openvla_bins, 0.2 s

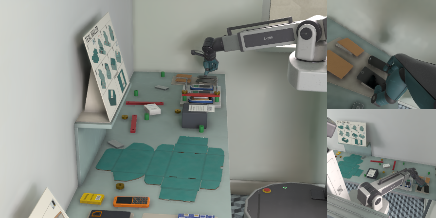R 237 -184 2918, -7 92 38, 25 -36 90, 26, tips 16 17 107, 16 79 105, 6 36 87, -8 32 78, -18 32 70. Base. Camera 941, 0 -93 -37

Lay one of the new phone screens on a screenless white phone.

126 138 131 128 128 128 70 128 128 128 128 128 128 128 128 128 128 128 128 128 128 128 128 128 128
